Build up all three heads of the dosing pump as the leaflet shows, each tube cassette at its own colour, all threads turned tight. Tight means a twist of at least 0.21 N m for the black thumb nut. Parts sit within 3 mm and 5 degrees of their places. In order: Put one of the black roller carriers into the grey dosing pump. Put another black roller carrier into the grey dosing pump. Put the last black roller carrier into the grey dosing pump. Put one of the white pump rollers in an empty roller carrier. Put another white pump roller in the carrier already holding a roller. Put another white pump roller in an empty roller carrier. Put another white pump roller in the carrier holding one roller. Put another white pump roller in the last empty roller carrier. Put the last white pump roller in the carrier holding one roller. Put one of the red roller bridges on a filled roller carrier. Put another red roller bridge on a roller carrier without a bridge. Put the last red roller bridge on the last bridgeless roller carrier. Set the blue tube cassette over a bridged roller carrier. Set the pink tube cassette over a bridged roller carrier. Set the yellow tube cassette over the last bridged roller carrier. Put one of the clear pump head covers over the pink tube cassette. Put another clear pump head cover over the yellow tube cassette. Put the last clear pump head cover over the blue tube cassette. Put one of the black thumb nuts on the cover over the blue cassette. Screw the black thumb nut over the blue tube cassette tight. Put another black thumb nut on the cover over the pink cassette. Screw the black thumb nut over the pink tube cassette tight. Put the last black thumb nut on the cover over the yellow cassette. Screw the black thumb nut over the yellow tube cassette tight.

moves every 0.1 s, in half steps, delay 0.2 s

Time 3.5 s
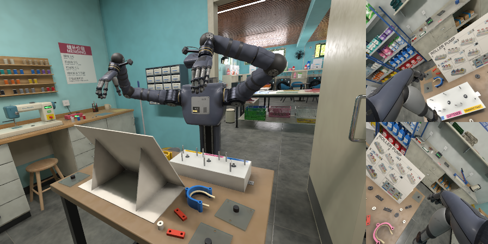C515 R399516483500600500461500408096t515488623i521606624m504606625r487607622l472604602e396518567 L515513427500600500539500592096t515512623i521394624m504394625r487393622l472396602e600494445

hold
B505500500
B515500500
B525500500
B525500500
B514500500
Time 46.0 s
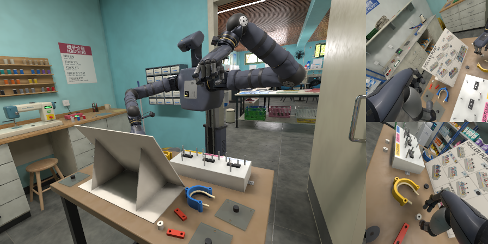C515 R438591462500600500537500407027t515525624i523568625m506567625r490540566l478539560e404524557 L522510399499600500590501544029t516484607i516423608m506456574r490460566l479461559e608505426

R500540500e505514493
R500528500
R501520502
hold
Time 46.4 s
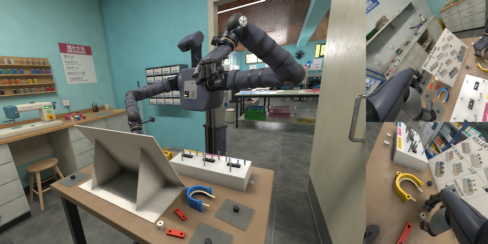C515 R438600462500600500538500408027t515525624i523568625m506567625r490540566l478539560e405528556 L522510399499600500590501544029t516484607i516423608m506456574r490460566l479461559e608505426

R500502500
hold
R500500500t500504500i500497500m500496500
hold
Rt500504500i500497500m500496500
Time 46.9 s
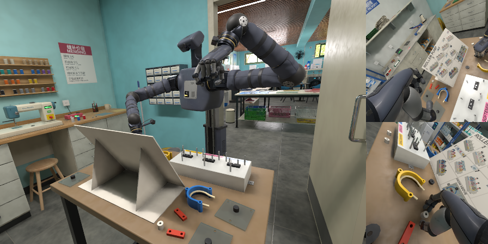C515 R438602462500600500538500408027t515526624i523568625m506567625r490540566l478539560e405529555 L522510399499600500590501544029t516484607i516423608m506456574r490460566l479461559e608505426

Rt500504500i500497500m500496500
Ri500497500m500496500
Rt500503500i500496500m500496500
Rt500503500i500496500m500495500
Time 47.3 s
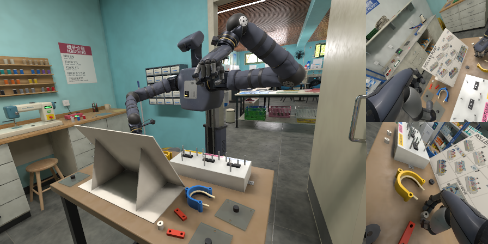C515 R438602462500600500538500408016t515531624i523563625m506561625r490540566l478539560e405529555 L522510399499600500590501544029t516484607i516423608m506456574r490460566l479461559e608505426

Rt500501500i500496500m500498500
Rt499499500i500496500m500501500
Rt500501500i501500500m500499500
Rt500506499i500500499m500497499r500500499l501500499
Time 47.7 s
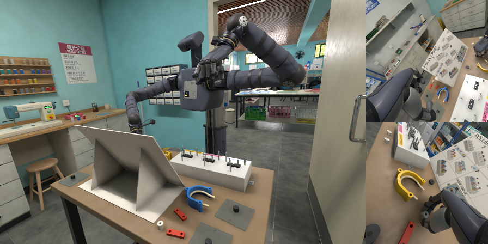C515 R438602462500600500538500408013t515531625i523560625m506559626r490540566l478539560e405529555 L522510399499600500590501544029t516484607i516423608m506456574r490460566l479461559e608505426

Rt501511497i499499499m500494498r500500497l501500497
R500494500t501506499m500497499
R500484500500502500500m500496499r500500497
R511472494500506500500t500506498i500496499m499495498r500500497l500500497
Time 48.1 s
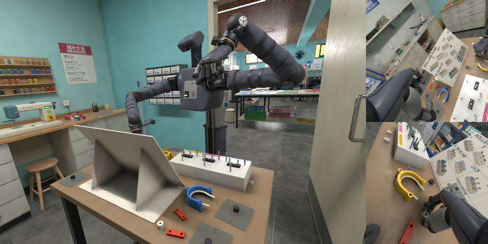C515 R438602462500600500538500408011t515533624i523560625m507559626r490540565l479539558e405529556 L522510399499600500590501544029t516484607i516423608m506456574r490460566l479461559e608505426

R531464485500510500500t500508498r500500497
R552460474500516500500r500500497
R573460462500522500500r500500497l501501498
R585460456500526500500t500508497l501501498
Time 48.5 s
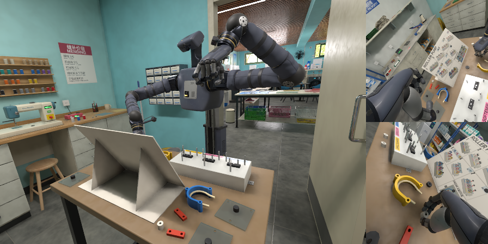C515 R442596460500600500533500406011t516533624i524559625m506558626r490540561l479539555e405526552 L522510399499600500590501544029t516484607i516423608m506456574r490460566l479461559e608505426

R590460456500528500500t500509497i499496499m500495498r500501497l500501498
R590460456500528500500t500510497l500501498e538502423
R591462455500528500500e545498416
R591462455500524500500t500511497i499495498m500494497r499501499l500501499e551496418
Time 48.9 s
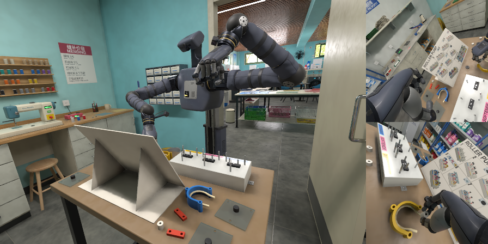C515 R460587451500600501515501401011t516533624i524559625m506558626r490540558l479540553e412527538 L522510399499600500590501544029t516484607i516423608m506456574r490460566l479461559e608505426

R591462455500516500500e555494422
R591460455500508500500e561488424
R590462456500504500500r500502499e564486429
R584466459e562486439
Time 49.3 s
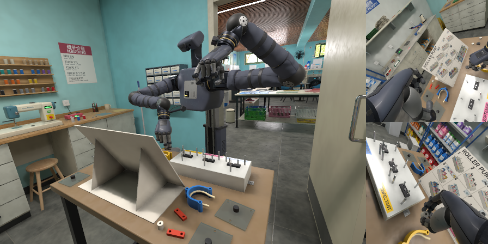C515 R480579441500600501500501400010t516533624i524559625m506558625r490541557l478541551e424526520 L522510399499600500590501544029t516484607i516423608m506456574r490460566l479461559e608505426

R574472464e560486447
R558484473
R540498481
R523504488
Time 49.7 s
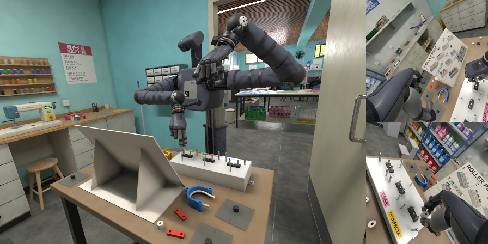C515 R497572432500600501499501400010t516533624i524559625m506558625r490543556l478542551e437523509 L522510399499600500590501544029t516484607i516423608m506456574r490460566l479461559e608505426

hold
hold
hold
hold
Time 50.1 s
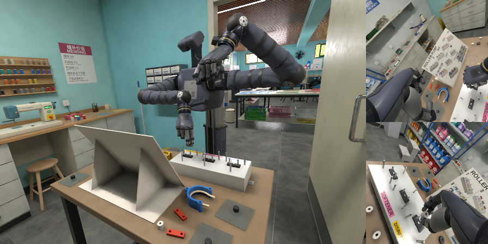C515 R501573430500600501499501400010t516533624i524559625m506558625r490543556l478542551e439524507 L522510399499600500590501544029t516484607i516423608m506456574r490460566l479461559e608505426

R500510500
R500520500t499511497
R500524500
R500522500e503524505
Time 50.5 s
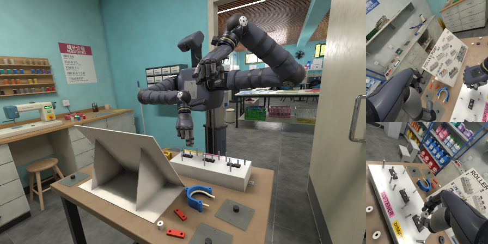C515 R501575430500600501499501400010t516533624i524559625m506558625r490543556l478542551e440525507 L522510399499600500590501544029t516484607i516423608m506456574r490460566l479461559e608505426

R500518500e504530507
R498514501e504528507
R498512501
R500510500
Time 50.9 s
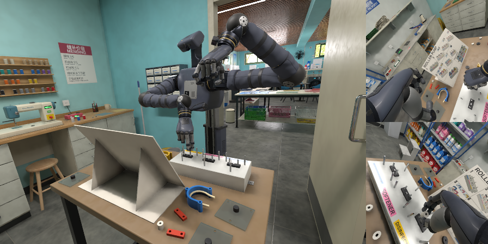C515 R501579430500600501499501400010t515533624i524559625m506558625r490543556l478542551e441530508 L522510399499600500590501544029t516484607i516423608m506456574r490460566l479461559e608505426

R500506500
hold
hold
hold
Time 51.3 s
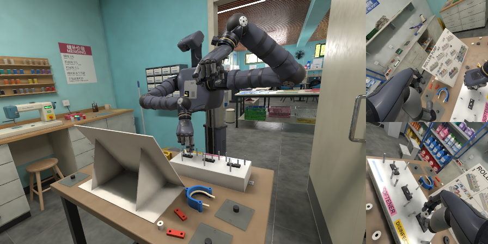C515 R501580430500600501499501400010t515533624i524559625m506558625r490543556l478542551e441531508 L522510399499600500590501544029t516484607i516423608m506456574r490460566l479461559e608505426

R501510502
R501520502
R500522500
R499516498e504522507
R498510501e505528509
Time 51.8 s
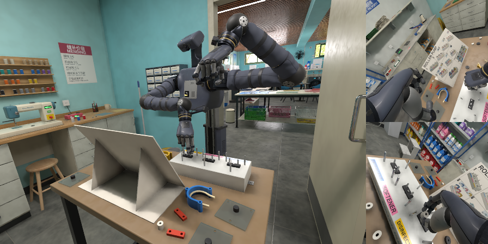C515 R501583430500600501499501400010t515533624i524559625m506558625r490543556l478542551e441533509 L522510399499600500590501544029t516484607i516423608m506456574r490460566l479461559e608505426

R498508501t500508497i500497499m500496498e504524507
Rt500503500i500499500m500499500
Rt500499500i500501500m500501500
Rt500498500i500502500m500502500 L500500500
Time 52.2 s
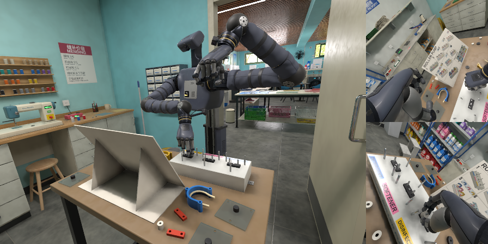C515 R501585430500600501499501400011t515533624i524559625m506558625r490543556l478542551e442538510 L522510399499600500590501544029t516484607i516423608m506456574r490460566l479461559e608506426

Rt500497500i500504500m500503500
Rt500496500i500505500m500504500
Rt500496500m500506500r500498503l500499502
Rr500498506l500498505
